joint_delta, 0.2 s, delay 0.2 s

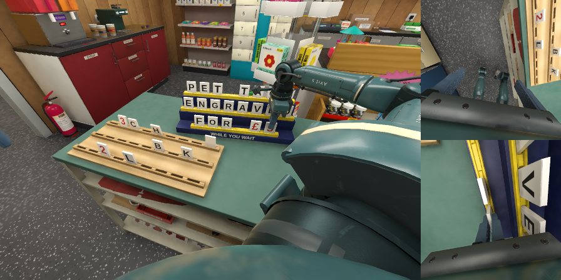R joints 91 100 -94 92 -90 86 -45, 314 -596 84, 1 0 -100, 60 -80 0, 6. L joints 125 28 -101 89 -60 97 -120, 448 107 307, 0 0 -100, 0 -100 0, 110. Torso joints 336. Base. Head -43 41. Camera 91 -57 471, 55 -51 -66, -68 -73 0

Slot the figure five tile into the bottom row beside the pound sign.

R502501508502500510501516 B500500500
